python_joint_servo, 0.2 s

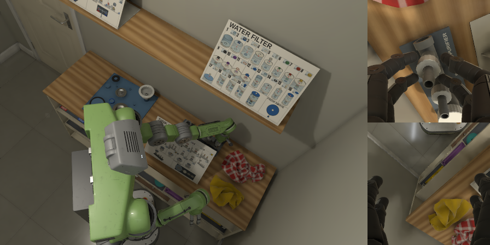R joints -11 -55 95 78 107 163 28, 362 -141 256, 0 0 -100, 0 100 0, 126, tips 18 -74 147, 18 74 147, -18 74 147, -18 -74 147. L joints 8 55 -6 36 149 101 163, 664 275 98, 0 0 -100, -93 -37 0, 31, tips 18 24 147, 18 -23 146, -18 -23 147, -18 23 146. Torso joints 835. Base. Camera 91 -370 1775, 19 43 -88, 97 -20 12
right.servo_j([-0.200, -0.952, 1.650, 1.359, 1.861, 2.844, 0.491])
right.gripper.move(0.126)
right.move_thumb(0.018, -0.074, 0.147)
right.move_index(0.018, 0.074, 0.147)
right.move_middle(-0.018, 0.074, 0.147)
right.move_ring(-0.018, -0.074, 0.147)
left.servo_j([0.131, 0.952, -0.109, 0.625, 2.593, 1.764, 2.849])
left.gripper.move(0.031)
left.move_thumb(0.018, 0.024, 0.147)
left.move_index(0.018, -0.023, 0.146)
left.move_middle(-0.018, -0.023, 0.147)
left.move_ring(-0.018, 0.023, 0.146)
torso.move(0.835)
base.move(0.000, 0.000, 0.000)

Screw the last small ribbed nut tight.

left.servo_j([0.132, 0.953, -0.109, 0.622, 2.594, 1.763, 2.832])
left.gripper.move(0.019)
left.move_thumb(0.018, 0.015, 0.147)
left.move_index(0.018, -0.015, 0.146)
left.move_middle(-0.018, -0.015, 0.147)
left.move_ring(-0.018, 0.015, 0.146)
